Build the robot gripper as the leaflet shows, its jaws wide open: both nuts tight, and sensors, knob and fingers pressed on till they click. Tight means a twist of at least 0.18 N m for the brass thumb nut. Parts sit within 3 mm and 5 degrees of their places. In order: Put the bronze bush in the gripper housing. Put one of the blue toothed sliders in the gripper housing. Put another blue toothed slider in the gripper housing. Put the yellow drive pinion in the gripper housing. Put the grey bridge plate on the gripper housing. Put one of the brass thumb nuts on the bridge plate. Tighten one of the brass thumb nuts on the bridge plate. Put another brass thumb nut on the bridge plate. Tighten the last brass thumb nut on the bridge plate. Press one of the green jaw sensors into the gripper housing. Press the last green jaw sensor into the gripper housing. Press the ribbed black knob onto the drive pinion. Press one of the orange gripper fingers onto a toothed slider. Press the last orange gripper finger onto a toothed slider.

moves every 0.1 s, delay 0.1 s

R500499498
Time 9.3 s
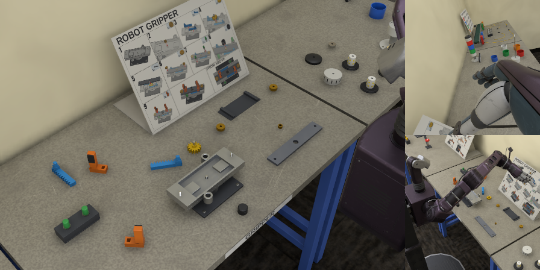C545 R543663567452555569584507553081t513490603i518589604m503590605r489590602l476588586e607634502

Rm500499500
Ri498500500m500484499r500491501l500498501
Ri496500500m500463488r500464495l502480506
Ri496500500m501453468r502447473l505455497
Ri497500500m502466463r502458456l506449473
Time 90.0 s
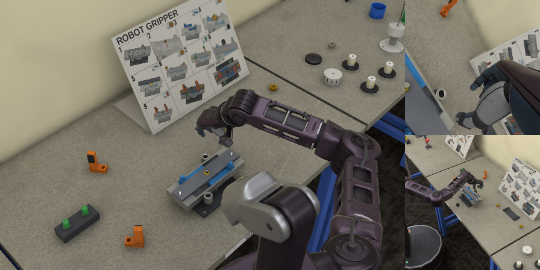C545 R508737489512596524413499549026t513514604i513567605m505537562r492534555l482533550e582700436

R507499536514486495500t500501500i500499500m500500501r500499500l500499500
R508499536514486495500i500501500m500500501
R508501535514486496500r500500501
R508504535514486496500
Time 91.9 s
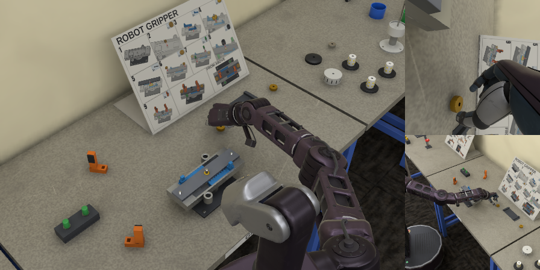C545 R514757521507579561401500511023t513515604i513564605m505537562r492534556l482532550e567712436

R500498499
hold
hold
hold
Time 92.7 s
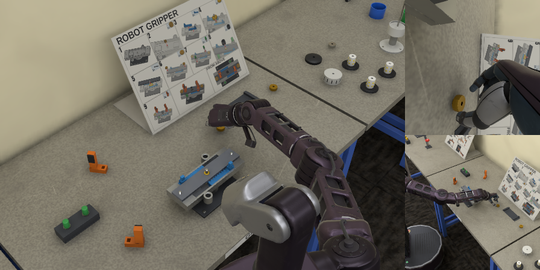C545 R515759522507579561401500511023t513515604i513564605m505537563r492534556l482532550e565712436

R500509505
R500507503
R500504501500500500500
hold
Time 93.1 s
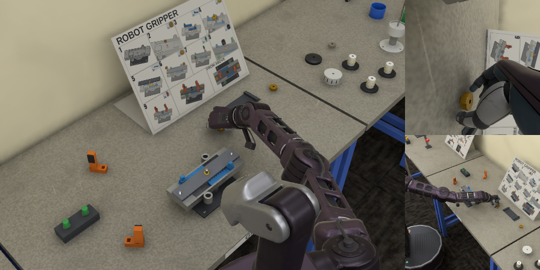C545 R515763524507579561401500511023t513515604i513564605m505537563r492534556l482532550e557713435

hold
hold
Rt500505500i500495500
hold
Rt500505500i500495500
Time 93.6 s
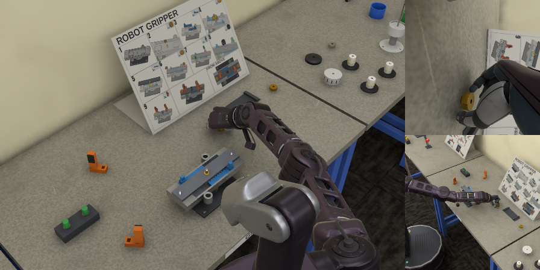C545 R515763524507579561401500511020t513517604i513562605m505537562r492534556l482532550e556713435

Rt500504500i500495500
Rt500504500i500495500
R500499499t500501500i500495500
Rt500503499i500496499r500500499
Rt501508498i501492498m500500498r500500498l500501499
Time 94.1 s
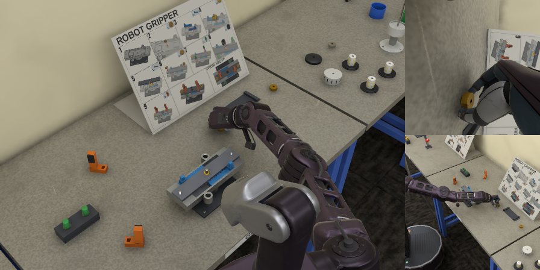C545 R515763524507579561401500511014t513520605i513557606m505537562r492534556l482532550e556713436

Rt501513497i502489497m500500497r500500497l501500498
Rl501500498
Rt501513497i502488497m500500497r500500498l501500498
Ri501488497r500500498l500500498
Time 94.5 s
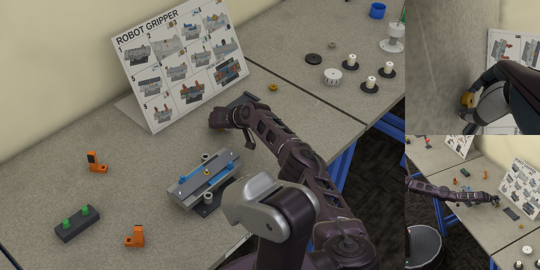C545 R515763524507579561401500511012t513522604i513556605m505537560r492534553l483533548e556713436

Rm500500497r500500498l500500498
hold
Rm500500497r500500498l500500498
hold
hold
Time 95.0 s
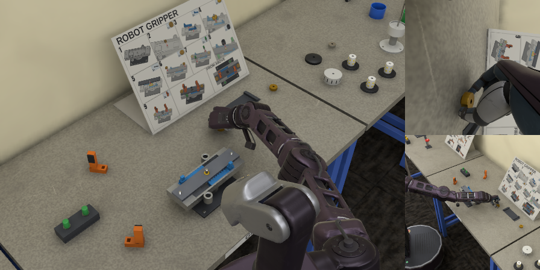C545 R515763524507579561401500511012t513522604i513556605m505537555r492533550l482533545e556713436

R500492498m500500498r500501498l500501499
R500484498
R500471499
R500461498
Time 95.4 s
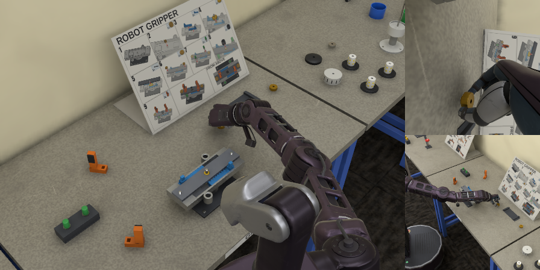C545 R515759524507579561401500511012t513522604i513556605m505537553r492534548l482534544e558712436

R499453498m500501499r499501499l500501499e518476505
R499451498
R499458499
R500472498
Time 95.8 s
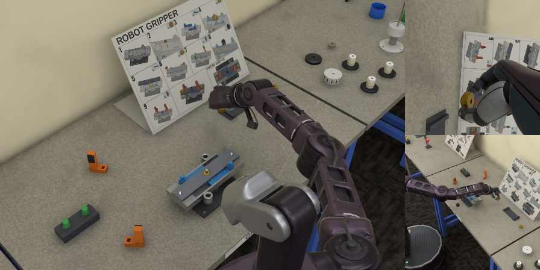C545 R515742524507579561401500511013t513522604i513556605m505538552r491535547l482535543e565704438

R500485498
hold
hold
hold
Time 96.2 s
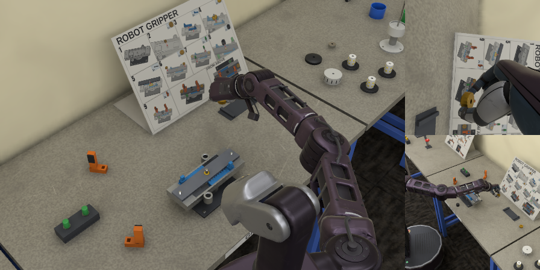C545 R515737524507579561401500511013t513522604i513556605m505538552r491535547l482535543e566701438

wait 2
B498502500
B491507500
B480515500
B469523500
B461530501
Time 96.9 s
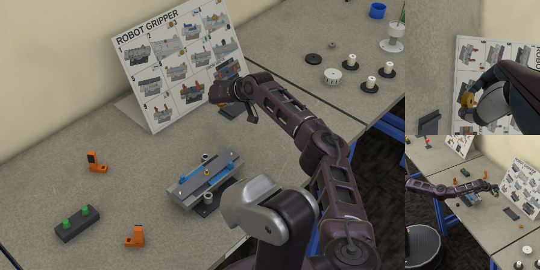C545 R514738521507579561401500511013t513522604i513556605m505538552r491535547l482535543e565701434

B454536501
B450539501
B448540500
B449540500
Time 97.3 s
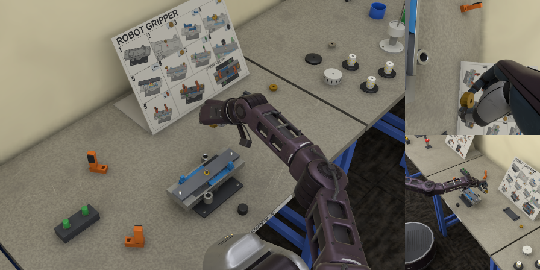C545 R508736497507579561401500511013t513522604i513556605m505538552r491535547l482535543e559701411

B451538500
R499500500 B455534501
B462529501
B472522500
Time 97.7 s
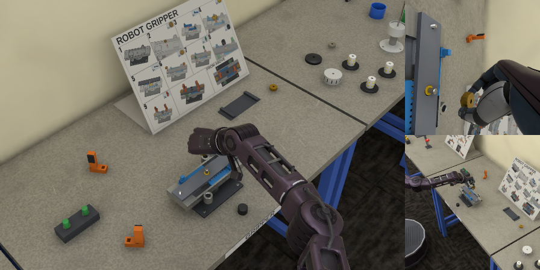C545 R500736469507579561401500511013t513522604i513556605m505538552r491535547l482535543e551701382

B482514500
hold
hold
hold
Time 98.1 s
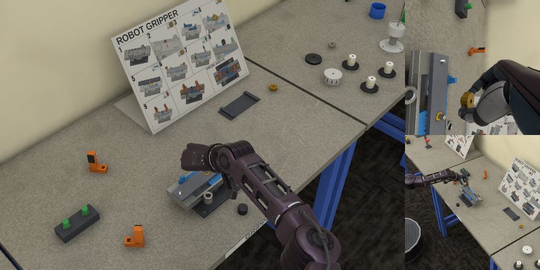C545 R498736461507579561401500511013t513522604i513556605m505538552r491535547l482535543e549701376

R495500495500498500500 B499500500
R489498487500495500500
R482498478500492500500
R478500475500490500500
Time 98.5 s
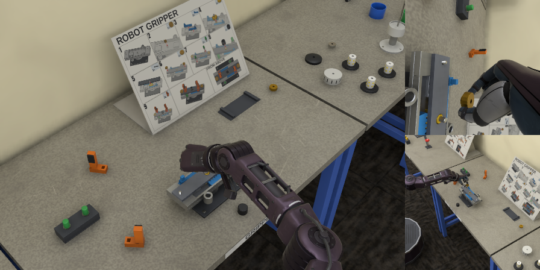C545 R496737459504579561400500507013t513522604i513556605m505538552r491535547l482535543e551701376

R478508478500490500500
R484515483500492500500
R491517489
R496514494500498501500
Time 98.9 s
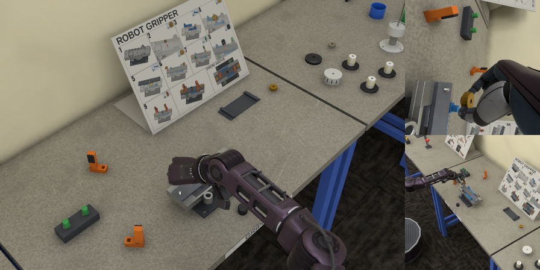C545 R489740452498579561400501496013t513522604i513556605m505538552r491535547l482535543e552704375

R499508497
hold
hold
hold
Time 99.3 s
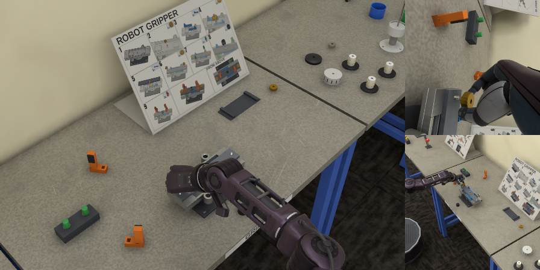C545 R488744451496579561400500494013t513522604i513556605m505538552r491535547l482535543e552706375

R499499498
R498499497
R498500497
R499501498
R500503499
R500504499
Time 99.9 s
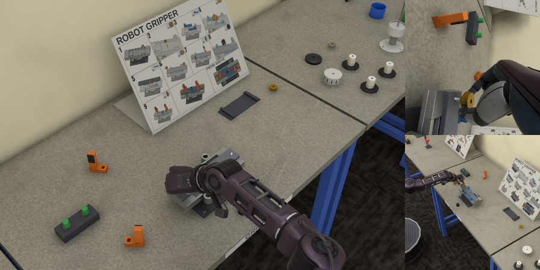C545 R488744451496579561400500494013t513522604i513556605m505538552r491535547l482535543e552707375

R499504499
R499504498
hold
hold
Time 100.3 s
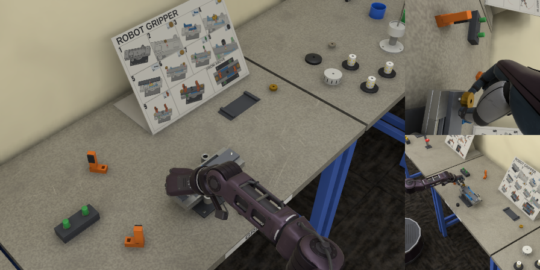C545 R488746451496579561400500494013t513522604i513556605m505538552r491535547l482535543e552708375

hold
hold
R499500499500506500500
R499500499500513500500
R498499499500518500500
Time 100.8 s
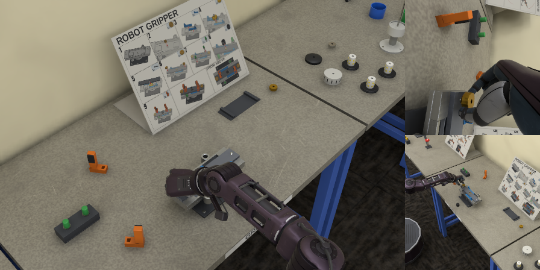C545 R488746451499579561400499499012t512522604i513556605m505538552r491535547l482535543e553707375

R498499499500520500500
R498500499500521500500e495495502
R497500500500522500500
R497499500500523500500
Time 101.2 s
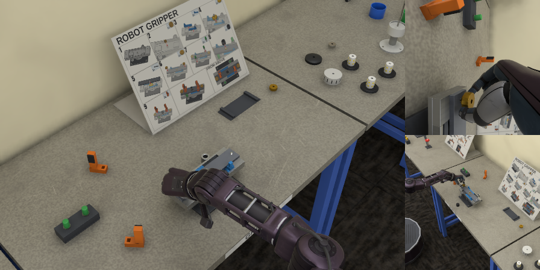C545 R488746451513579560402500521012t512522604i513556605m505538552r491535547l482535543e552706375

R498500500500523500500
R498500500500522500500
R498500500501520500500
R499499499501514500500
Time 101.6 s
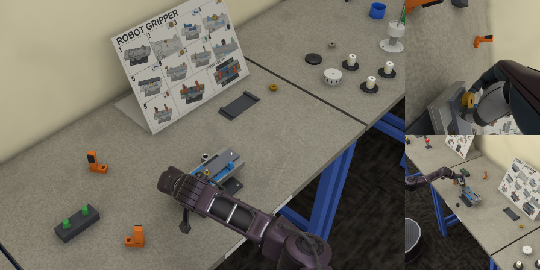C545 R487746451530579553413500550012t512522604i513556605m505538552r491535547l482535543e546706375

R499499499
hold
hold
R500500499t502509498i501491498r500501500
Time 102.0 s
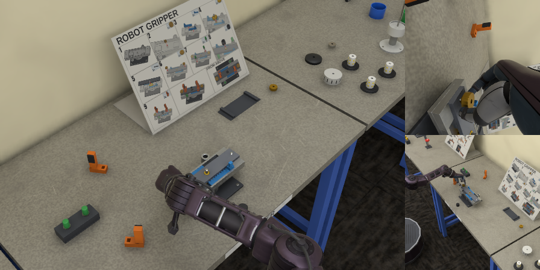C545 R487746451536579550420499560013t512522604i513556606m505538552r491536547l482535543e543707375

Rt501503499i501497499
Rt500499500i500501500r500499500
Rt500497500i500503500r500499500
Rt500495500i500505500
Rt500496500
Rt500498500m500499503r500500502l500500501
Rm500499506r500499503l500499503
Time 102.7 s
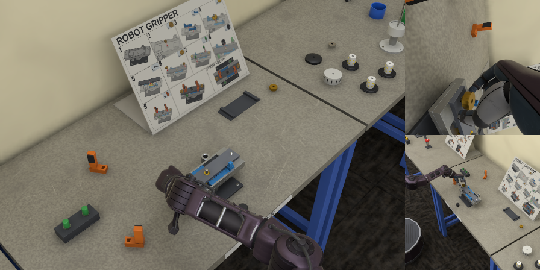C545 R487747451536579550420499560020t512517604i513561605m505538552r491535547l482535543e543707375

Rt501500500m500498506l501498504
R499499498502500498500m500500506r500499505l501499504
R499499498504500496500m500500504l500500503
R498500497508500494500r500500503l500500502
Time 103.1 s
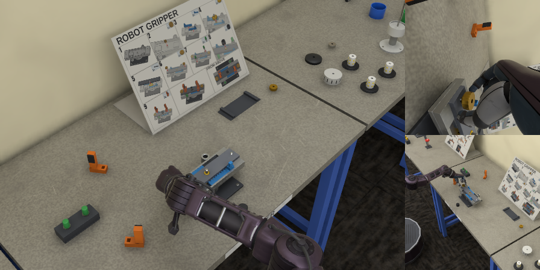C545 R487746451537578551420499560020t512517604i513562605m505536560r492533552l482533547e543707375

R498500497511500492500m500500502r500500502
R498501497512500491500l500500501
R498501498512500491500l500500501
R499501498510500492500
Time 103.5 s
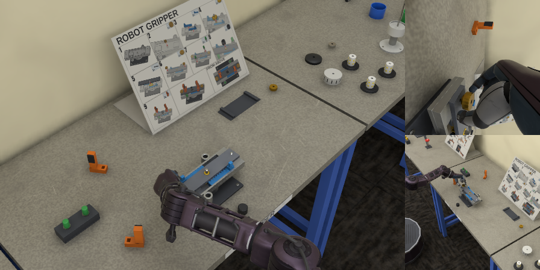C545 R487746451544567559420500560020t513517604i513562605m505536562r492533555l482533549e542708375

R499501498507500494500
hold
hold
hold
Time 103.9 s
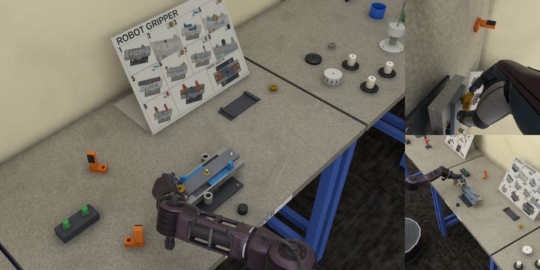C545 R487747451549557566420500560020t513517604i513562605m505536563r492533555l482533550e541710374

R502499485
R504498474e518500501
R506498482
R508499500
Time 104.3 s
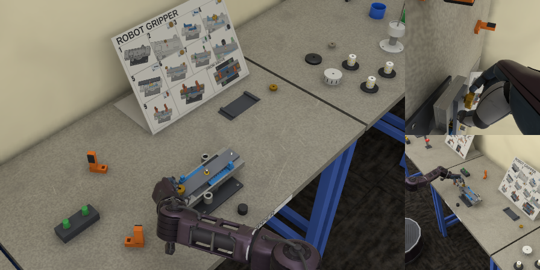C545 R488747446549558566420500560021t513517604i513564606m505536563r492533555l482533550e545710374

R509499513i499496499
R512500517
R516500516i499493499
R515500515
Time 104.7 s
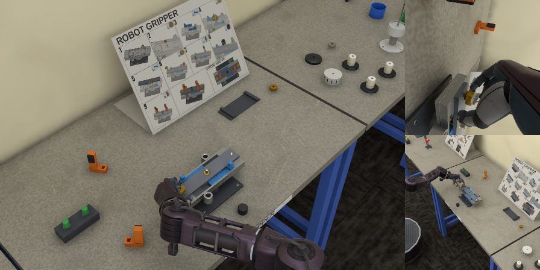C545 R490747449548558566419500559023t513517604i512568605m505536563r492533555l482533550e546709374

R497499518i501488499
R477498520i501489499
R473498510i500495500
R481499495i500502501
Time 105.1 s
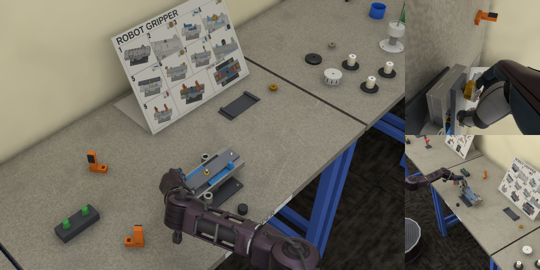C545 R488747456549558565420500560018t513516604i513557604m505536563r492533555l482533550e536709374

R489499486t501503500i500504501
R488499482t502507500
R484499483t503508500i500502500
R486499484t503510499
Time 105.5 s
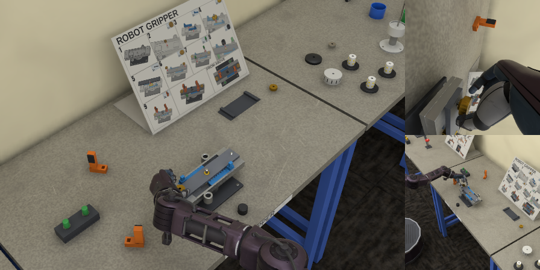C545 R485747453549557565420500560025t510511605i513560605m505536563r492533555l482533550e537710374

R503499480t503512499e517499502
R523500478t502510499
R527499487t499500500
R517499502t499497500
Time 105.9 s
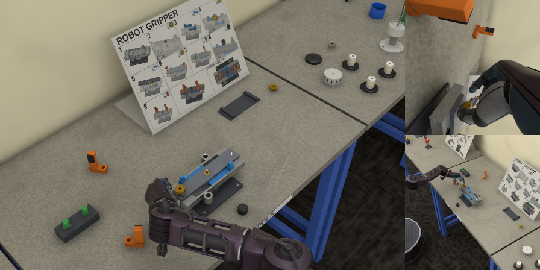C545 R485747446549557566420500560015t514521604i513561605m505536563r492533555l482533550e542710374

R510499513t499496500
R512499518
R516500517i499495500
R515500515i499491499
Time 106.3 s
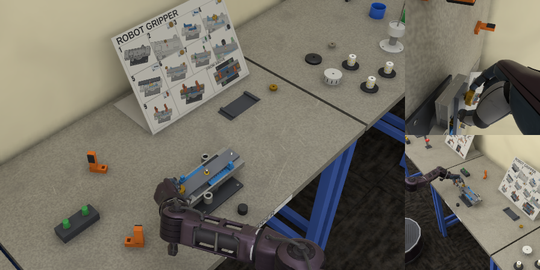C545 R490746449548558566419500559022t513518604i513569606m505536563r492533555l482533550e546709374

R496499518i500489499
R477498520i501490499
R473498510i501496500
R482499495i500501500
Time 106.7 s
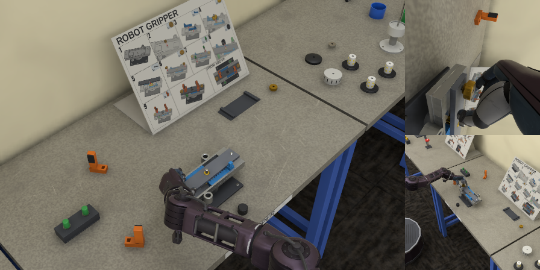C545 R488747456549558565420500560018t513517604i513558605m505536563r492533555l482533550e536709374

R488499486i500503500
R487499483t503505500
R484499483t503507500
R485499483t504509500
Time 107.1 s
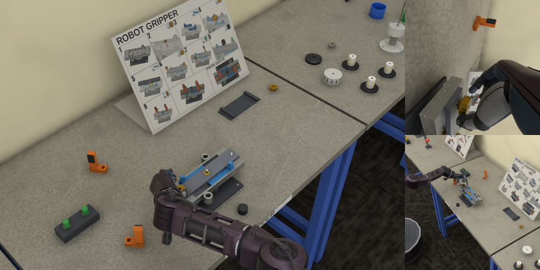C545 R485747452549557565420500560026t510510605i513561605m505536563r492533555l482533550e536710374

R502499480t504512500e518500501
R522499478t502509499e537500502
R528499488t499500500e533499502
R518499502e514498501
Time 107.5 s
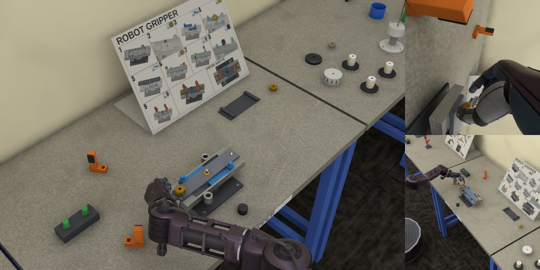C545 R485747446549557566420500560016t514520605i513561605m505536563r492533555l482533550e542710374

R510500513t499496500
R512500517
R516500516i499496501
R515500515i499492500
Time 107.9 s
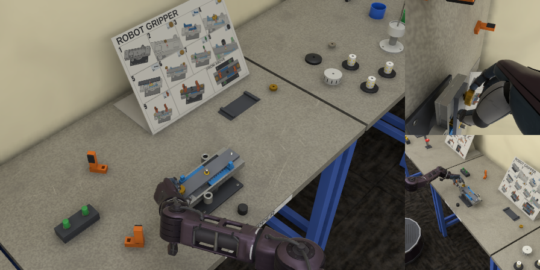C545 R490746449548558566419500559023t513517604i513568605m505536563r492533555l482533550e546709374

R497499518i500489500
R478499520i500490499
R473499510i500496500
R481499496i500501500
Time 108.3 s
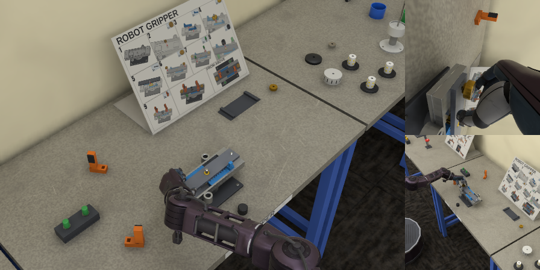C545 R490747456549558565420500560018t513517604i512559605m505536563r492533555l482533550e540709374

R488498486i500503500
R488498483t502506500
R484498483t503508500
R485499483t503510499
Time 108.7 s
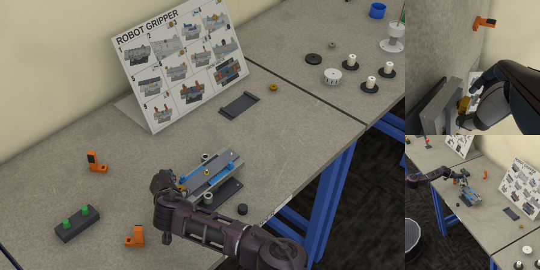C545 R485747452549557565420500560026t511510605i512561605m505536563r492533555l482533550e536709374

R502499480t503512499
R523500478t502510499e538500502
R527499488t499500500
R518499502t499497500
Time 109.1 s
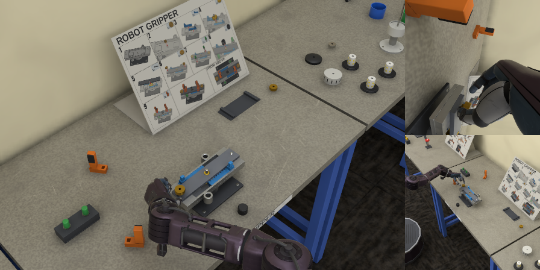C545 R485747446549557566420500560016t514521604i512561605m505536563r492533555l482533550e542710374

R510499513t499496500i500499500
R512499517
R516500516i500495500
R515500515i500491499
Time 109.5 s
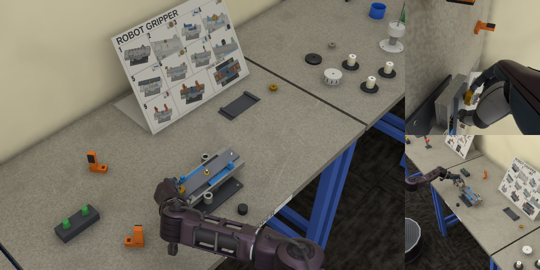C545 R489746448548558566419500559022t513518604i513568606m505536563r492533555l482533550e546709374

R497499518i500489499
R477499520i500490499
R472499510i500496500
R481499496i500501500
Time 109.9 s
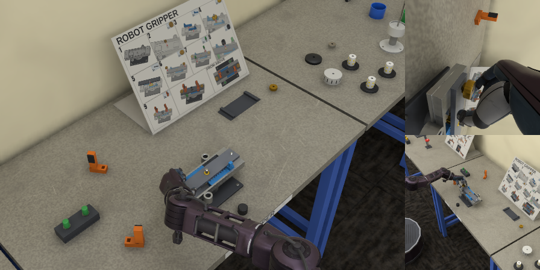C545 R490747455549558565420500560018t513517604i513559605m505536563r492533555l482533550e540709374

R489498486i500503500
R488498482t503506500
R484498483t503507500
R485498484t504509500
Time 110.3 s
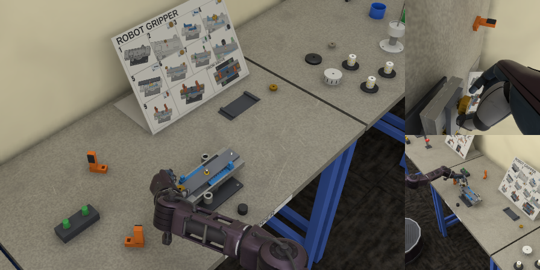C545 R485747453549557565420500560025t510511605i513561605m505536563r492533555l482533550e537709374

R502499480t503511499
R522500477t501509499e537500502
R528500487t499500500e534498502
R518499503t499497500
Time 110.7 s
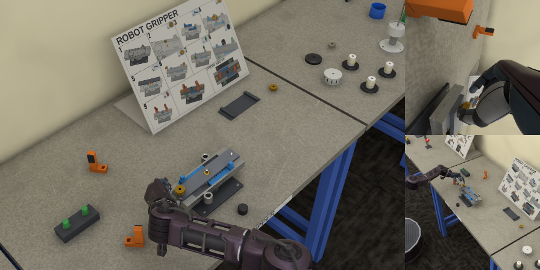C545 R487747445549557566420500560016t514521604i513561605m505536563r492533555l482533550e546710374

R510499513
R512500518i499497500
R516500517
R518500514i500492500
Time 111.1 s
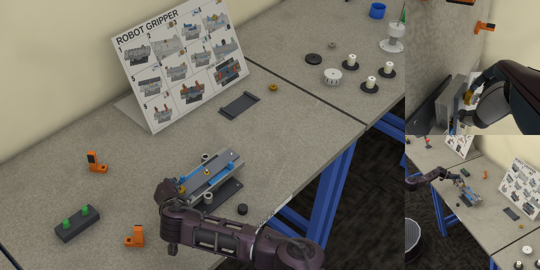C545 R489746448548558566419500559022t513517604i513568605m505536563r492533555l482533550e546709374

R512499507i501490500
Ri501490500
Ri501490499
hold
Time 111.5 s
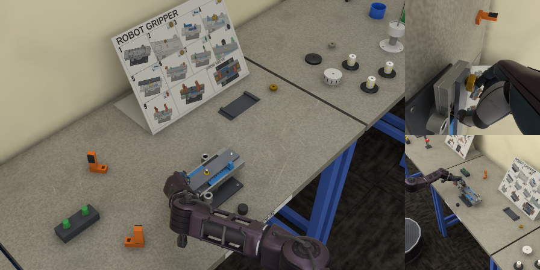C545 R494746452549558566420500560021t513517604i512565606m505536563r492533555l482533550e547709375

Ri501491499
R493500504
R478500514i502492499
R471500514
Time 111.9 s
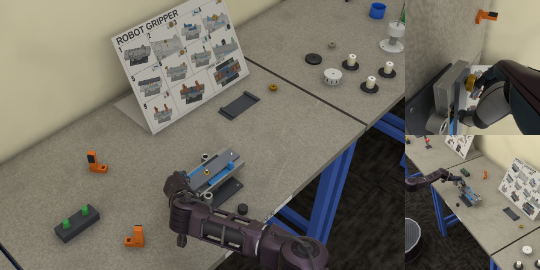C545 R493747453549558565420500560019t513517604i512561605m505536562r492533555l482533550e546709375

R476500503i500502500
R486499490i499505501
R488498483i499505501
R486498483t502507500
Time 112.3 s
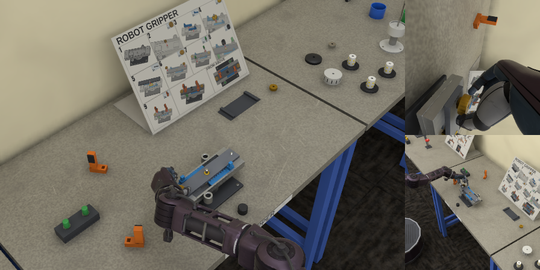C545 R486747455549557565420500560024t511511604i513559605m505536563r492533555l482533550e537709374

R483499484t503509500i500502500
R493499482t503511500
R513499477t503512499e529500502
R527500482t501504499e538499502
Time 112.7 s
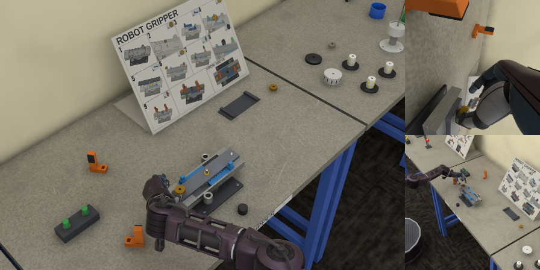C545 R481747449549557566420500560020t513516605i513561605m505536563r492533555l482533550e536710374

R523499495t499498500
R513500508
R510500516
R514500517i499495500
